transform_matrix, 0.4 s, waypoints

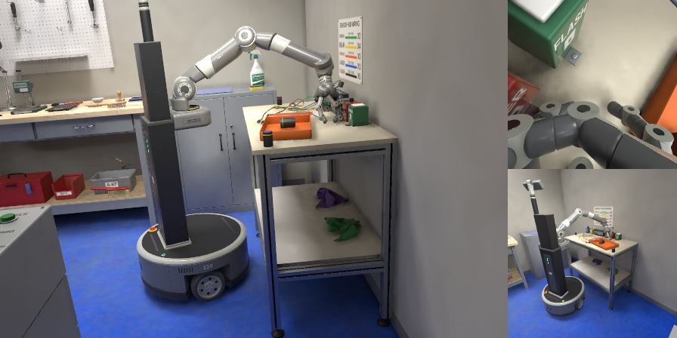R 608 -462 882, -18 -47 -86, -95 -15 28, 42, tips 0 -32 166, 30 -53 62, 0 33 178, -30 -54 60. Base. Camera -406 -2128 1274, 33 89 -30, 93 -37 -8
matrix: 0.259 -0.949 -0.181 0.608 -0.869 -0.147 -0.473 -0.462 0.422 0.280 -0.862 0.882; gripper: 0.042; thumb: 0.000 -0.032 0.166; index: 0.030 -0.053 0.062; middle: 0.000 0.033 0.178; ring: -0.030 -0.054 0.060
base: 0.000 0.000 0.000

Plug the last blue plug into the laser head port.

matrix: 0.260 -0.948 -0.183 0.606 -0.869 -0.147 -0.472 -0.459 0.421 0.282 -0.862 0.884; gripper: 0.023; thumb: 0.000 -0.011 0.159; index: 0.030 -0.052 0.061; ring: -0.030 -0.053 0.060
